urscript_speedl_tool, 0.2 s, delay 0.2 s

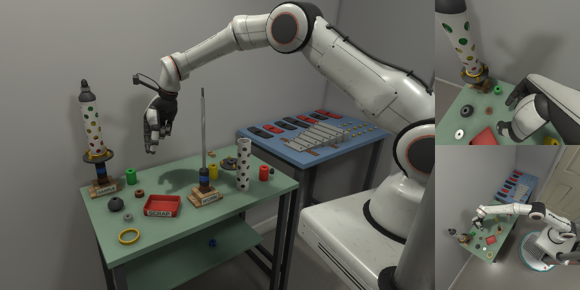R -235 432 905, -9 89 -44, -43 36 83, 27, tips 21 33 177, 22 101 178, 9 62 105, -14 57 94, -31 56 84. Base. Camera 1330, 0 42 91, 100 0 0

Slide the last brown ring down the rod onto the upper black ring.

speedl(in_tool([0.026, -0.016, 0.112, -0.48, 0.24, 0.38]), a=5)
rq_move(205)
set_thumb([0.000, 0.000, 0.000])
set_index([0.000, 0.000, 0.000])
set_middle([0.000, 0.000, 0.000])
set_ring([0.000, 0.000, 0.000])
set_little([0.000, 0.000, 0.000])
set_base([0.000, 0.000, 0.00])
